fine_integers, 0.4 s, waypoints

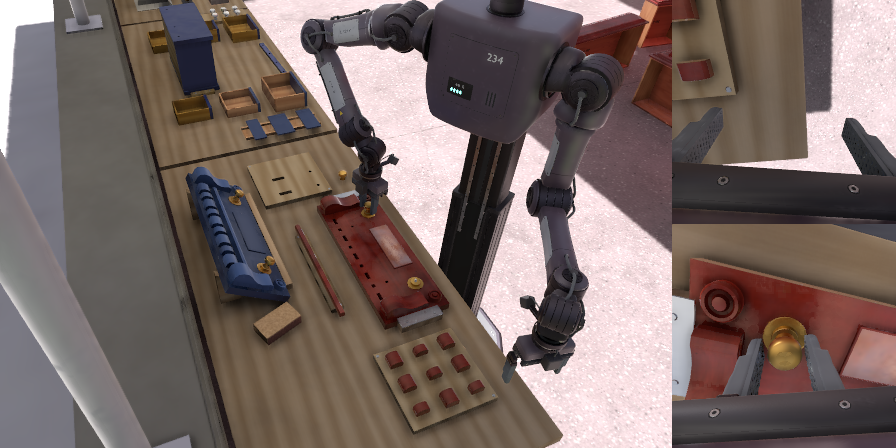R 145 -260 52, 0 0 -100, 20 98 0, 37. L 416 378 98, 0 0 -100, -77 64 0, 110. Base. Camera 1194 425 1137, -58 -45 -68, -62 79 1
14511,-25979,5202,-3110,-31235,28,3689,41593,37827,9808,13276,-28450,21,11000,0,0,0

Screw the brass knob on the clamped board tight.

14506,-26002,5210,10252,-29655,17,3688,41576,37849,9809,13274,-28442,42,11000,-9,-14,-2
